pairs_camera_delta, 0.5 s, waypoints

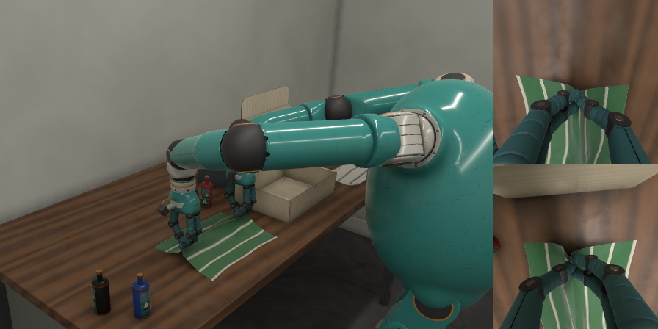R -20 132 1411, -3 93 37, 78 25 -57, 0, tips 0 -9 145, 12 4 147, -12 0 146. L -155 194 1246, -2 93 36, -78 -24 58, 0, tips 0 10 147, 12 0 147, -12 -2 147. Base. Camera 704, 3 -93 -38

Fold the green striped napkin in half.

R: position x=+2 y=-85 z=-35 rotation rx=-0.1 ry=+0.1 rz=-0.1 grip=+1 thumb thumb_x=+0 thumb_y=+9 thumb_z=-4 index index_x=+0 index_y=-7 index_z=-3 middle middle_x=+0 middle_y=-6 middle_z=-3 | L: position x=+5 y=-85 z=-32 rotation rx=-0.1 ry=+0.0 rz=-0.1 thumb thumb_x=+0 thumb_y=-12 thumb_z=-5 index index_x=+0 index_y=+7 index_z=-3 middle middle_x=+0 middle_y=+9 middle_z=-4 | base forward=+0 left=+0 turn_left=+0.0
